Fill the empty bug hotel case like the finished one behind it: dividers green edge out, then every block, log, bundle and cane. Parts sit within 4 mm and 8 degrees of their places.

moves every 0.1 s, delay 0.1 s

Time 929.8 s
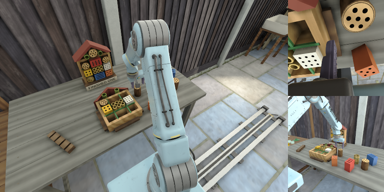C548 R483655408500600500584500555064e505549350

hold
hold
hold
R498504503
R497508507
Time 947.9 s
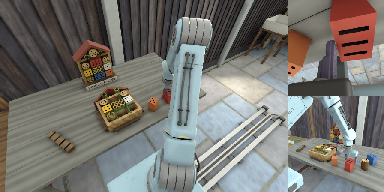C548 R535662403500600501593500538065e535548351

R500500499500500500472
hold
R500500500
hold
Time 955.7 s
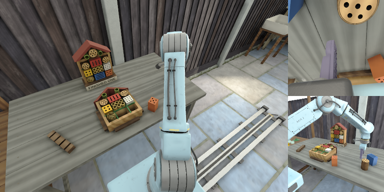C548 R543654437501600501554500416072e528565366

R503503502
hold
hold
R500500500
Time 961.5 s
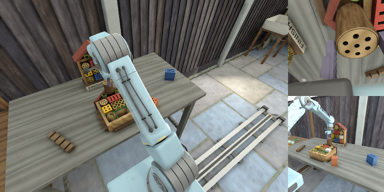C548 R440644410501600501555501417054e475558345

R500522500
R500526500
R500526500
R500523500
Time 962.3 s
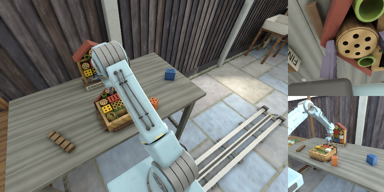C548 R440661410500600501555501417057e472566349

hold
hold
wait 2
R500495500
R500489501500500500505
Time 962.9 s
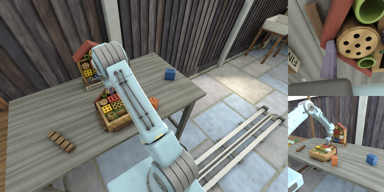C548 R440661410501600501555500417059e472566349

R502483500
R507481497500498500500
R519487492500496500500
R531494488500493500500
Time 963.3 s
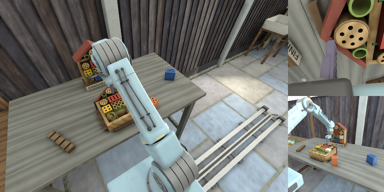C548 R445654409501600501558501418064e476560346

R542498484500491500500
R551498481500489500500
R555498478500488500500
R556499478499487500500
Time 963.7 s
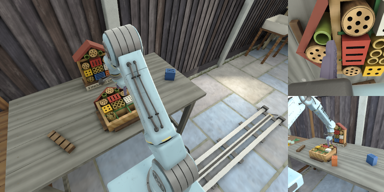C548 R463653402500600501569501427064e485551344

R557499478499487499500e538478493
R557498478500488499500
R552498479500489500500
R547499481500489500500
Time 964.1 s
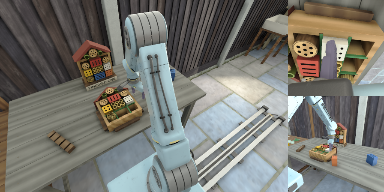C548 R488653393500600501581500442065e501541340

R539502485499492500500
R530505488499495500500
R518507493500497499500
R510506496
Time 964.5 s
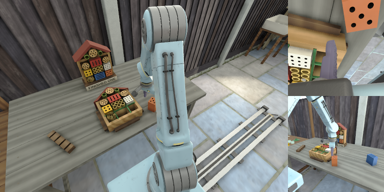C548 R503654386500600501587500451065e512537338

R504504499
hold
R500500500
hold
hold
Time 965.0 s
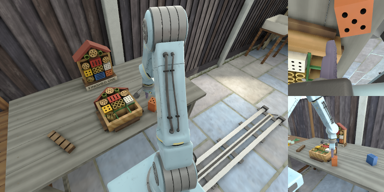C548 R505655386501600501587500452064e513537339

R502504503
R505508506500501501500
R507515507
R506519506
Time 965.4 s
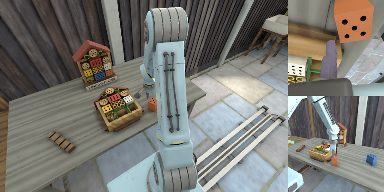C548 R507659388500600501587501451064e514540342

R504517504
R503510500
R502505499
hold
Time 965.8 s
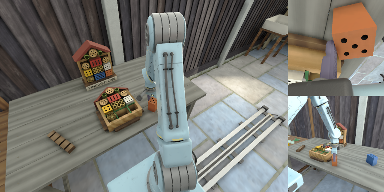C548 R508664389500600501587501451065e514543346

hold
R500499500500500500472
hold
R500500500
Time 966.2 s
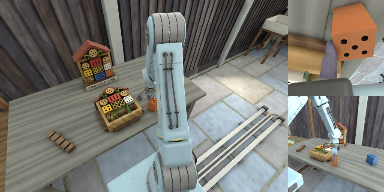C548 R508664389500600501587501451061e514543346

hold
hold
hold
hold
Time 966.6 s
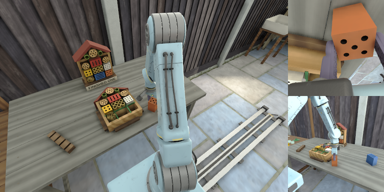C548 R508664389500600501587501451048e514543346

hold
R500495500
R500489500
R500477500
R500466500
R500459499
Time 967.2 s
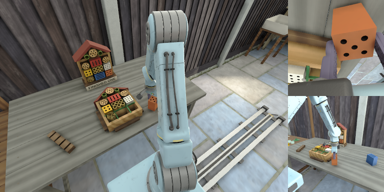C548 R508659388500600501587501451048e515540342

R498459499500498500500
R493467497500493500500
R488477494500488500500
R481487490500481499500
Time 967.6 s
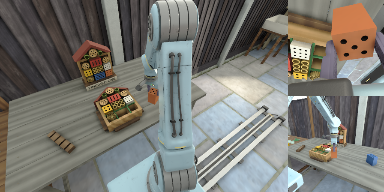C548 R507642388500600501589501455048e516532331

R475494486500475500500
R469498483500469500500
R466498482500465500500
R466498482499466500500
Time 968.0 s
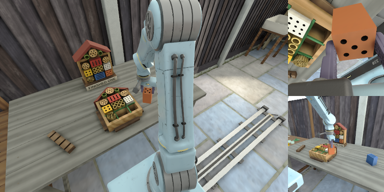C548 R497639382500600501600500491048e514530326

R468498483500468500500
R473499485500472500500
R478501488500477500500
R484507492500484500500
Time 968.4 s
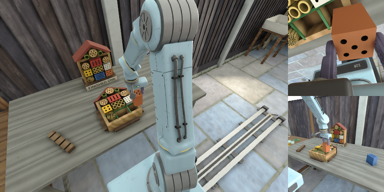C548 R483638375499600500592500538048e512529324

R490512494500490500500
R495512497500495500500
R498509499
R500505499
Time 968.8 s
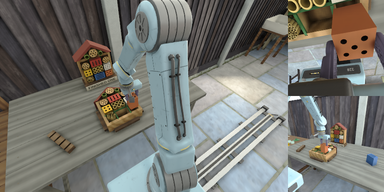C548 R478643372499600500584501554048e509531327

hold
R500499500500500499500
hold
hold
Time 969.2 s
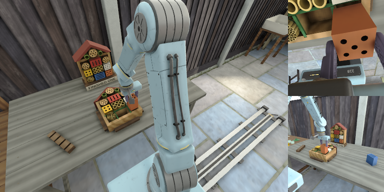C548 R477644372500600500584500554048e508531328

hold
hold
R501502501
R501506501
R501509500
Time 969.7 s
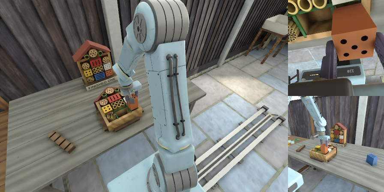C548 R477645372500600500584500554048e508532328

R501511500e501505509
R500516500e499508513
R500522500e494511515
R500524500e491512516
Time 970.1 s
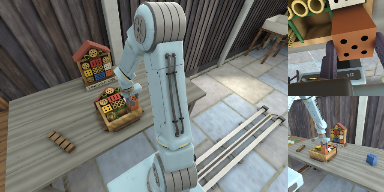C548 R478652372500600500584500554048e507536334

R501523500e491512515
R501517500e493509511
R500511500501500500510e495506506
R500505500501500500505e497503502
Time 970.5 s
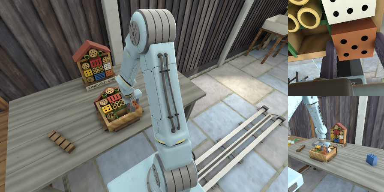C548 R478661372500600500584500554048e505539339

R501502500500500500500e499501500
hold
hold
hold
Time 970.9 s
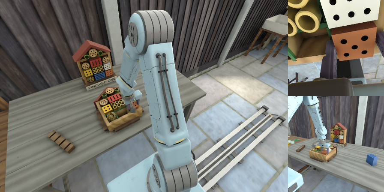C548 R478662372499600501584500554053e504540340

hold
R500495500
R499488500500500500512
R501482501
R504479504500498500500
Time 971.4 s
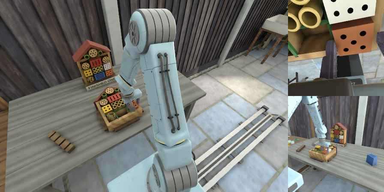C548 R478658372499600501584500554057e505539338

R512485513500495500500
R521493523500493500500
R530498533499490500500
R536500539499487500500
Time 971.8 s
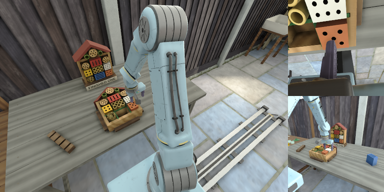C548 R485653379499600500579500561065e511536337

R540500543500486500500
R541500544501486500500
R543499545500485500500
R542499544500485500500
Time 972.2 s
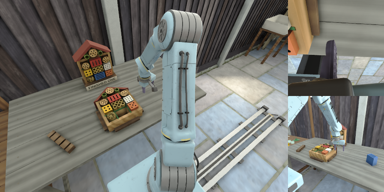C548 R502653399500600500564500577065e524542345

R542500545500485500500
R541500544501486500500
R541500545501486500500
R542499545500485500500
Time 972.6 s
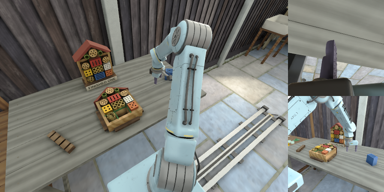C548 R523653421500600500543500590065e539554356

R542500544500485500500
R541500544501485500500
R539499542501486500500
R535500538501488500500
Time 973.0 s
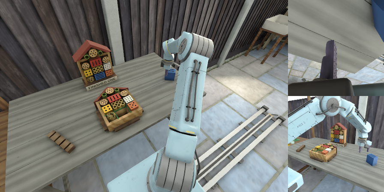C548 R541652440500600500522500598065e547569365

R528503531501491500500
R522506524500494500500
R514507515500496500500
R507506508
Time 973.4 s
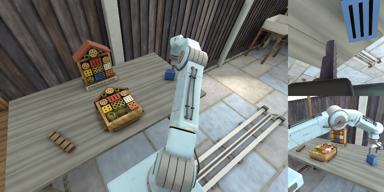C548 R551654450500600499512501599065e548582371

hold
R500501502
hold
hold
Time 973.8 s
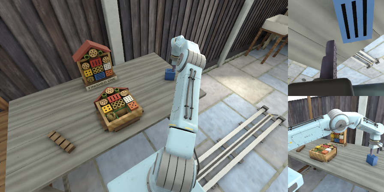C548 R552655452500600500511500599065e548586372

R497503501
R494507502500499499500
R492512504500498499500
R493515504501498500500
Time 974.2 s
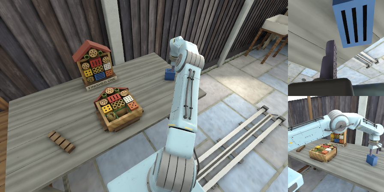C548 R550657453501600500510500599065e548586373

R496514504
R499509503
hold
hold
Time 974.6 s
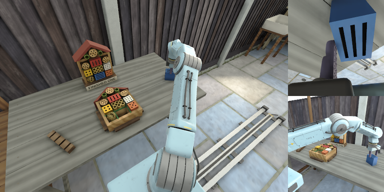C548 R549663454500600501509499600065e546591375

R500500500500500500472
hold
R500500500
hold
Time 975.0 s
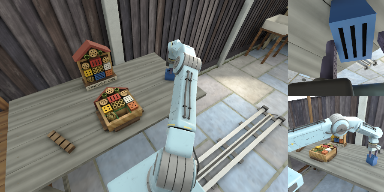C548 R549663454500600501509499600048e546591375

hold
hold
hold
hold
R500494500
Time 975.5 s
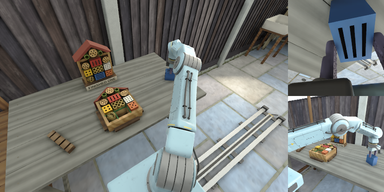C548 R549663454500600501509499600047e546591375

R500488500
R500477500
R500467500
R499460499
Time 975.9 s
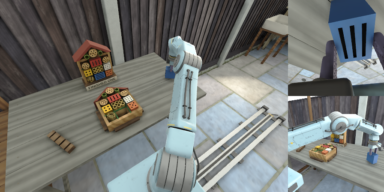C548 R549655454500600501509499600047e546588374

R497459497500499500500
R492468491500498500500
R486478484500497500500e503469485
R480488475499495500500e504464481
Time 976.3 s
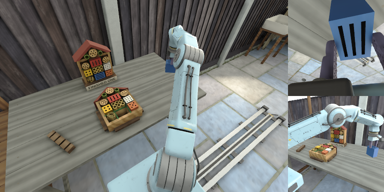C548 R546640451501600501507499600047e544579371

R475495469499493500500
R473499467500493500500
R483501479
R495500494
